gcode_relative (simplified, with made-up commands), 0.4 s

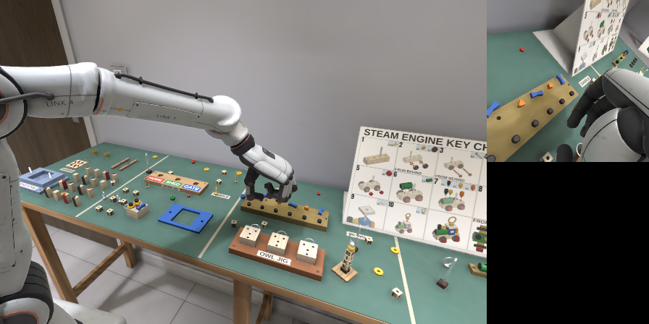R 495 -397 87, -1 0 -100, 22 -98 0, 15, tips 24 41 154, 25 92 156, 9 61 106, -14 57 94, -30 56 84. Camera -124 -455 530, 87 19 -45, 23 -97 2

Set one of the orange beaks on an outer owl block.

G91 G1 X36.0 Y-13.8 Z-1.6 A0.0 B0.1 C7.1 S10.5
M100 (thumb) -0.2 1.5 0.1
M100 (index) -0.2 -1.2 0.0
